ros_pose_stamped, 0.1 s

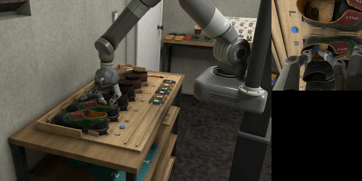R 549 232 103, 0 0 -100, 98 20 0, 7, tips 0 -16 176, 30 121 161, 0 14 178, -30 124 157. Base. Camera -135 1151 641, 46 -80 -39, -86 -50 2
pose: {position: {x: 0.5495, y: 0.2319, z: 0.1033}, orientation: {x: -0.632, y: -0.775, z: -0.002, w: 0.001}}
gripper: {position: 0.0070}
thumb: {thumb_x: 0.0000, thumb_y: -0.0164, thumb_z: 0.1759}
index: {index_x: 0.0303, index_y: 0.1205, index_z: 0.1607}
middle: {middle_x: 0.0000, middle_y: 0.0140, middle_z: 0.1779}
ring: {ring_x: -0.0303, ring_y: 0.1243, ring_z: 0.1571}
base: {forward: 0.0000, left: 0.0000, turn_left: 0.000}

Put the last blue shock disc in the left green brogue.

pose: {position: {x: 0.5495, y: 0.2321, z: 0.1251}, orientation: {x: -0.632, y: -0.775, z: -0.002, w: 0.001}}
gripper: {position: 0.0136}
thumb: {thumb_x: 0.0000, thumb_y: -0.0196, thumb_z: 0.1759}
index: {index_x: 0.0303, index_y: 0.1235, index_z: 0.1577}
middle: {middle_x: 0.0000, middle_y: 0.0180, middle_z: 0.1779}
ring: {ring_x: -0.0303, ring_y: 0.1242, ring_z: 0.1569}
base: {forward: -0.0001, left: 0.0000, turn_left: 0.000}
